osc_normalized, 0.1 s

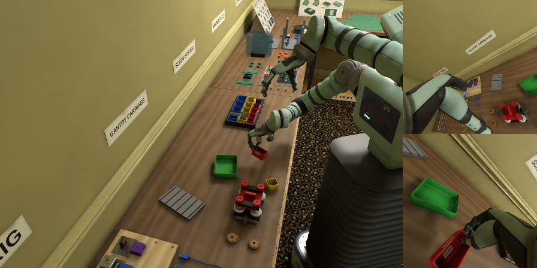R 440 -260 87, 0 1 -100, 70 -72 0, 0, tips 13 33 105, 20 45 105, 5 43 105. L 469 -9 514, 0 0 -100, -100 0 0, 81, tips 13 10 103, 18 -89 104, 3 -90 105. Base. Camera 848 788 985, -13 -80 -59, -98 19 -4

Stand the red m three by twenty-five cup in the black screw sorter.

[-0.013, -0.149, 0.015, 0.001, 0.000, -0.088, 1.00, 0.000, 0.000, 0.000, 0.000, 0.000, 0.000, 0.000, 0.000, 0.000, 0.000, 0.000, 0.000, 0.000, 0.000, 0.000, -1.00, 0.000, 0.000, 0.000, 0.000, 0.000, 0.000, 0.000, 0.000, 0.000, 0.000, 0.000, 0.000]
